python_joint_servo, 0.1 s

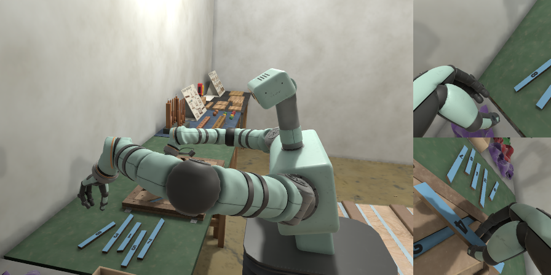R joints 69 60 -43 103 104 -75 1, 569 -145 76, 12 -4 -99, 36 93 1, 13, tips 12 27 104, 17 53 105, 3 52 105. L joints 126 80 -104 102 105 -60 58, 612 249 196, 0 1 -100, -98 18 0, 26, tips 13 -20 104, 18 -58 105, 3 -59 105. Torso joints 145. Base. Camera 184 867 638, 19 -93 -32, -98 -21 4
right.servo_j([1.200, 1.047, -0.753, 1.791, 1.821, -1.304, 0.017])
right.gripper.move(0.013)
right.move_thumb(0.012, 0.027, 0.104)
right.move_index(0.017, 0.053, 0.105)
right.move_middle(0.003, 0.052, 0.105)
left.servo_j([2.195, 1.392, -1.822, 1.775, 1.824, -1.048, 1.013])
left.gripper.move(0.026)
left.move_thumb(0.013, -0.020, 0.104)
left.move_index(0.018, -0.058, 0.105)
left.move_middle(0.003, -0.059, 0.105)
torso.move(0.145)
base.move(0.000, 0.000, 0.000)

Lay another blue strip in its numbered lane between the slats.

right.servo_j([1.185, 1.062, -0.705, 1.660, 2.014, -1.380, -0.304])
right.gripper.move(0.000)
right.move_thumb(0.013, 0.039, 0.101)
right.move_index(0.017, 0.046, 0.103)
right.move_middle(0.003, 0.048, 0.103)
left.move_thumb(0.012, -0.019, 0.104)
left.move_middle(0.003, -0.058, 0.105)
